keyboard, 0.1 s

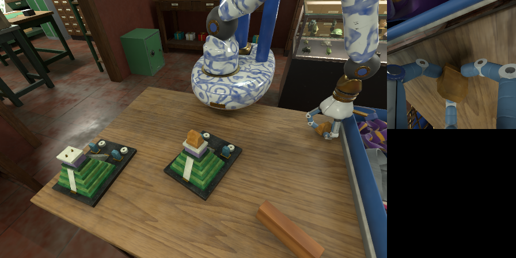R 443 505 485, 0 100 1, -95 0 -31, 34, tips 0 -24 131, 22 11 132, -23 12 132. Base. Camera 1318, -5 69 72, 100 7 0

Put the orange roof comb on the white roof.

> a10 r20 s2 e1 x15 index -1 1 0
